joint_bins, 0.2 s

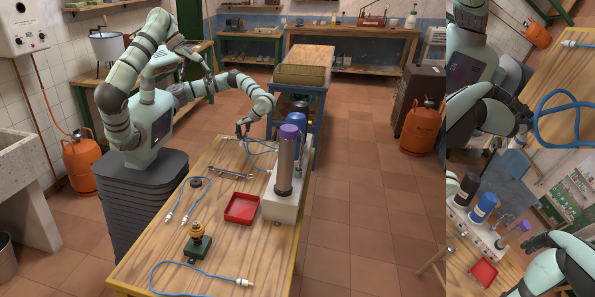R joints 155 72 -76 96 -121 138 -172, 371 -163 1345, 0 0 -100, 100 0 0, 81, tips 13 -10 103, 18 89 104, 3 90 105. L joints 107 53 -88 85 -83 124 5, 460 132 982, -1 -18 -98, 100 -3 0, 1, tips 15 -31 106, 22 -45 106, 8 -45 107. Torso joints 188. Base. Camera 771 -1090 1662, -27 82 -50, 95 30 -2

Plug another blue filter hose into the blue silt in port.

128 128 128 128 128 128 128 255 128 128 128 128 128 128 128 128 128 122 126 137 120 137 115 158 0 128 128 128 128 128 128 128 128 128 128 128 128 128
